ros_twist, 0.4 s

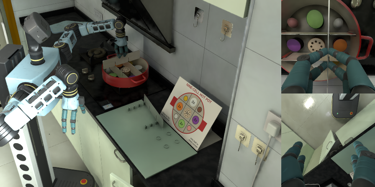R 329 -290 339, 0 0 -100, 0 100 0, 112, tips 19 -66 131, 19 66 131, -19 66 131, -19 -66 131. L 334 539 198, 0 1 -100, -67 75 0, 0, tips 19 6 130, 19 -6 130, -19 -6 130, -19 5 130. Base. Camera 784 -1273 1213, -14 80 -58, 98 18 0

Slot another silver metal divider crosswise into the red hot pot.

right_twist: {linear: {x: 0.000, y: 0.000, z: 0.000}, angular: {x: 0.00, y: 0.00, z: 0.00}}
right_gripper: {position: 0.112}
right_thumb: {thumb_x: 0.000, thumb_y: 0.000, thumb_z: 0.000}
right_index: {index_x: 0.000, index_y: 0.000, index_z: 0.000}
right_middle: {middle_x: 0.000, middle_y: 0.000, middle_z: 0.000}
right_ring: {ring_x: 0.000, ring_y: 0.000, ring_z: 0.000}
left_twist: {linear: {x: -0.002, y: 0.002, z: -0.022}, angular: {x: 0.00, y: 0.00, z: 0.00}}
left_gripper: {position: 0.000}
left_thumb: {thumb_x: 0.000, thumb_y: 0.000, thumb_z: 0.000}
left_index: {index_x: 0.000, index_y: 0.000, index_z: 0.000}
left_middle: {middle_x: 0.000, middle_y: 0.000, middle_z: 0.000}
left_ring: {ring_x: 0.000, ring_y: 0.000, ring_z: 0.000}
cmd_vel: {linear: {x: 0.000, y: 0.000}, angular: {z: 0.000}}
